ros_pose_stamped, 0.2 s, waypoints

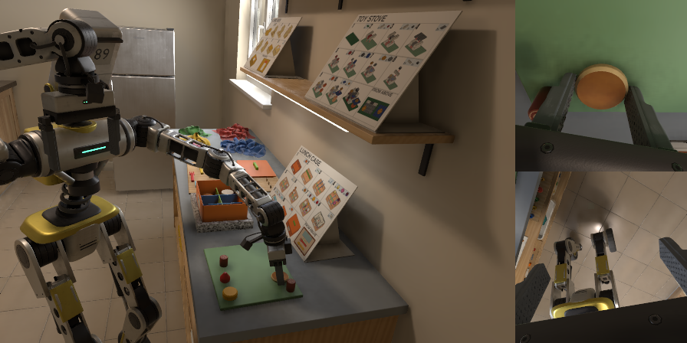R 422 -198 453, 0 0 -100, 0 -100 0, 110. L 639 233 25, 17 12 -98, -59 81 0, 50. Base. Camera 1041 -544 697, -51 78 -37, 82 57 7
right_pose: {position: {x: 0.4216, y: -0.1977, z: 0.4526}, orientation: {x: -1.000, y: 0.000, z: 0.000, w: 0.001}}
right_gripper: {position: 0.1100}
left_pose: {position: {x: 0.6388, y: 0.2325, z: 0.0249}, orientation: {x: -0.309, y: 0.945, z: 0.032, w: 0.102}}
left_gripper: {position: 0.0503}
base: {forward: 0.0000, left: 0.0000, turn_left: 0.000}

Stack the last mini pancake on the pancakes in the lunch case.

left_pose: {position: {x: 0.6378, y: 0.2326, z: 0.0399}, orientation: {x: -0.309, y: 0.945, z: 0.032, w: 0.101}}
left_gripper: {position: 0.0473}
